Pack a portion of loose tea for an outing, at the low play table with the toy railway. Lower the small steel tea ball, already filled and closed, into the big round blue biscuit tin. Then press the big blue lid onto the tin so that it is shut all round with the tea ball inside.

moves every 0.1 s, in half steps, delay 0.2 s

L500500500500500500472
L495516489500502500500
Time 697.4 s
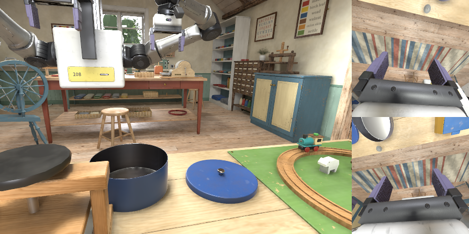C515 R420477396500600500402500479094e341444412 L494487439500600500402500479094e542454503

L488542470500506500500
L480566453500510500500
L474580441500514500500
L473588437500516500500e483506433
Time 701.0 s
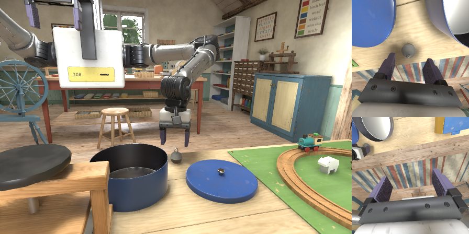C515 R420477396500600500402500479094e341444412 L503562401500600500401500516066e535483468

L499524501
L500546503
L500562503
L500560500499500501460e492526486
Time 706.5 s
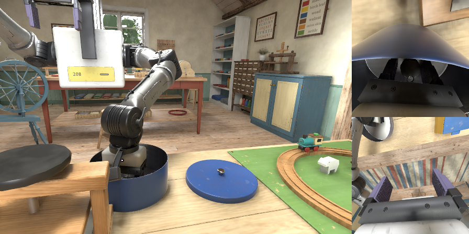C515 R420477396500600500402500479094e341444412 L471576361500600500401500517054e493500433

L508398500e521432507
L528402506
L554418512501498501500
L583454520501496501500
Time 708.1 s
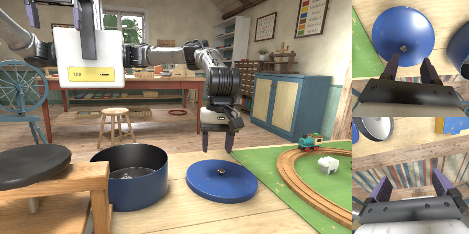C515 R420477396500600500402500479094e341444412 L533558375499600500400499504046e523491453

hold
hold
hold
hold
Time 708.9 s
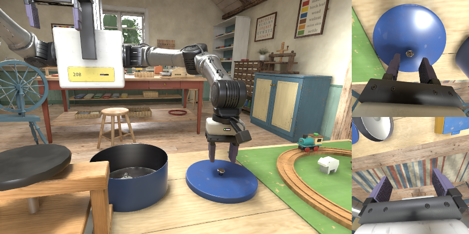C515 R420477396500600500402500479094e341444412 L534564375500600500400500503046e522494452

L497548500500500500460
L500526500
L501508499500500500461
hold
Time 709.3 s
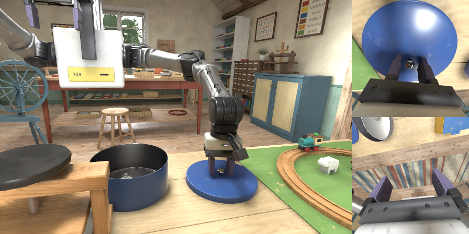C515 R420477396500600500402500479094e341444412 L534574375500600501400500502031e519500450

hold
hold
hold
hold
L497470500
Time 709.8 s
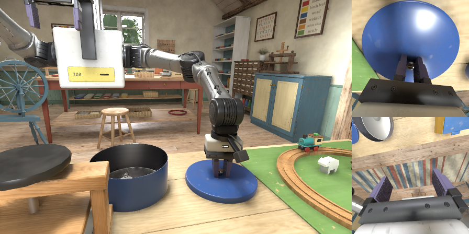C515 R420477396500600500402500479094e341444412 L534574375501600500400501502020e519500450

L497438500
L493406498e521440516
L483400497e515438516
L456406492e507438510
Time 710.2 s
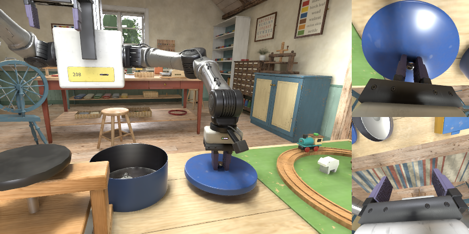C515 R420477396500600500402500479094e341444412 L533564375501600500400501503020e522494452

L429426490e497446503
L407454487
L396480487
L391494485
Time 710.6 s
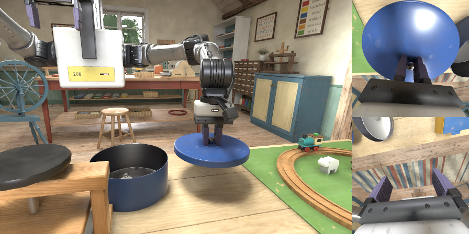C515 R420478396500600500402500479094e341444412 L521548373501600500400501503020e522483452

L391504485e468492472
L391506485e462490470
L389504485e460494469
L390504484e454496467
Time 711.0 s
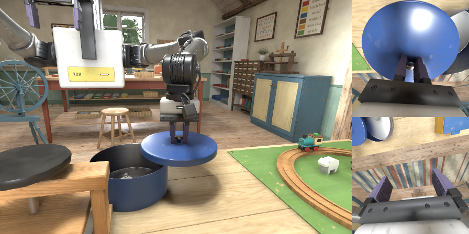C515 R420477396500600500402500479094e341444412 L498548370501600501400501502020e516481447

L394504485
L408504488
L428502491
L461502494
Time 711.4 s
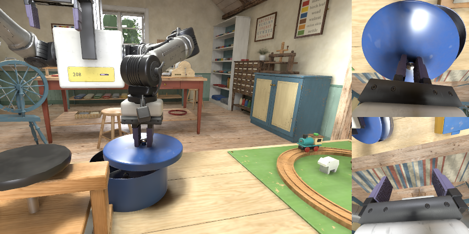C515 R420477396500600500402500479094e341444412 L477549367501600500400501502020e506481440

hold
hold
hold
hold
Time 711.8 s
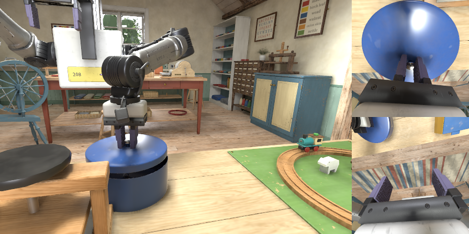C515 R420477396500600500402500479094e341444412 L472550367501600500400501503020e504482438

hold
L503506494506500500500
L504510490511500500500
L502512490510502499500
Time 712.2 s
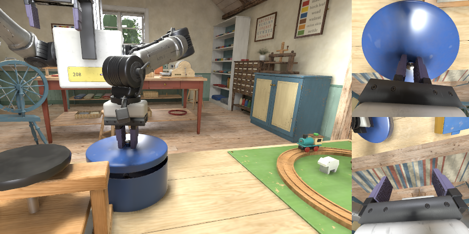C515 R420477396500600500402500479094e341444412 L472550366501600502400500502020e503482438

L499510496506502500500
L500510508
L500506514500500500500
L503504511494500500500
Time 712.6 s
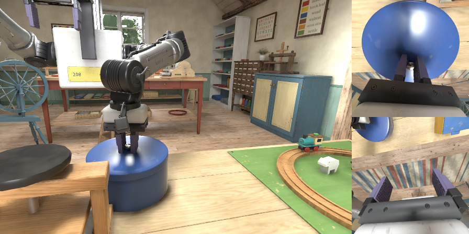C515 R420477396500600500402500479094e341444412 L472552366500600507400500503020e500485436

L500508506492498500500e514490509
L500512503492500500500
L499512501494500500500
L500518500496500501500
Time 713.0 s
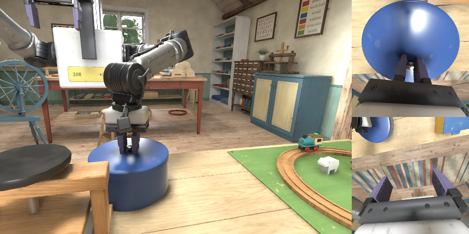C515 R420477396500600500402500479094e341444412 L472554367501600502400501503020e503483438

L500522500
L500522500
L499520501
L499524501
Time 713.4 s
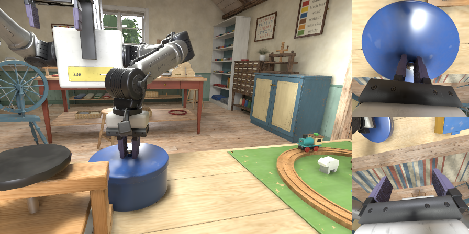C515 R420477395500600500402500479094e341444412 L472557367500600500400500503020e504485438

L499528501
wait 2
L499516501
L499506501500500500512
L499502501
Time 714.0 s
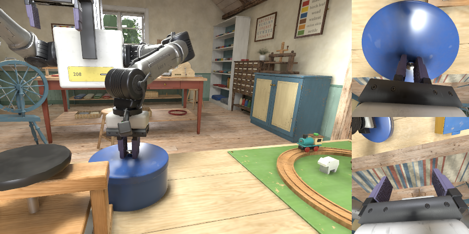C515 R420477395500600500402500479094e341444412 L472557367500600500400500503020e504485438

hold
hold
hold
hold
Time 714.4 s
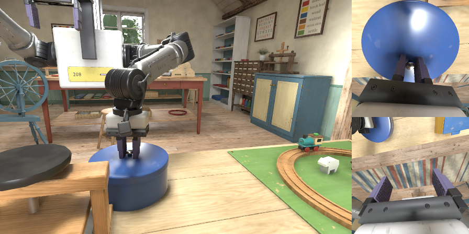C515 R420477396500600500402500479094e341444412 L472557367500600500400500503032e504485438

L500496500500500500540
L500468500500500500540
L500432503500500500540e506458506
L501404513e515440516
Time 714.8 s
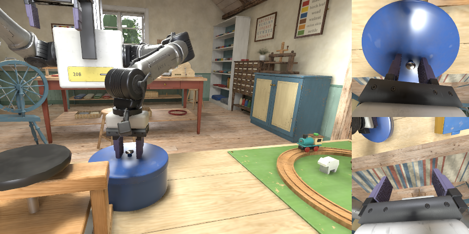C515 R420477396500600500402500479094e341444412 L472555367500600500400500503050e504484438

L502396528e525434526
L503410541
L502434545
L499466531
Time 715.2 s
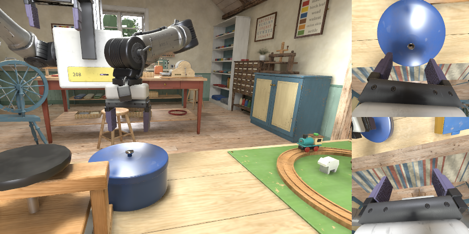C515 R420477395500600500402500479094e341444412 L473535372501600500400501503081e509472443

hold
hold
hold
hold
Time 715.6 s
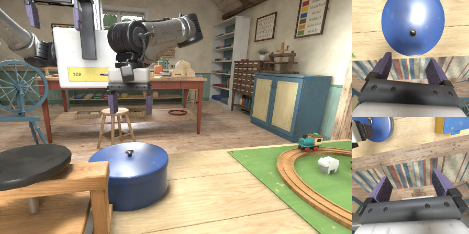C515 R420477396500600500402500479094e341444412 L473530376500600500400500503081e512469446

hold
hold
hold
hold
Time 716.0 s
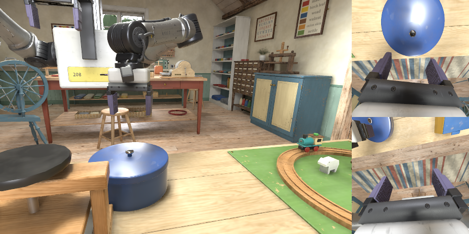C515 R420477396500600500402500479094e341444412 L473531376500600500400500503081e512469446

hold
hold
hold
hold
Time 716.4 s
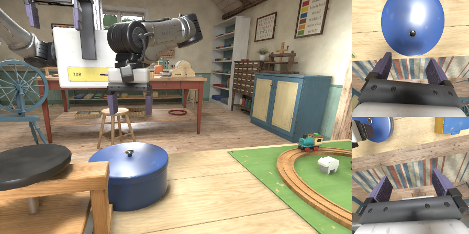C515 R420477396500600500402500479094e341444412 L473531376500600500400500503081e512469446

hold
hold
hold
hold
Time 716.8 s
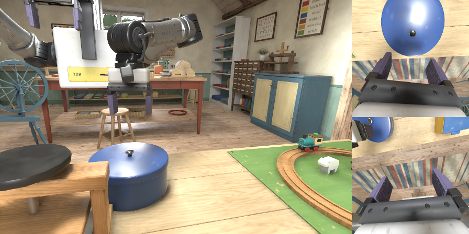C515 R420477396500600500402500479094e341444412 L473531376500600500400500503081e512469446

done
